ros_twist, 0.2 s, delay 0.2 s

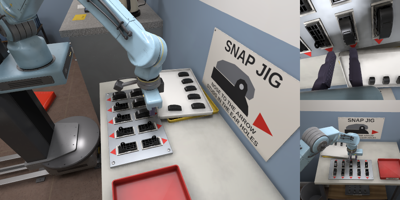R 514 -427 59, 2 0 -100, 2 100 0, 27. Camera 431 -810 442, 16 72 -68, 97 -23 -2

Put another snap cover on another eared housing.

twist: {linear: {x: 0.214, y: 0.055, z: 0.016}, angular: {x: -0.06, y: -0.21, z: -0.19}}
gripper: {position: 0.027}
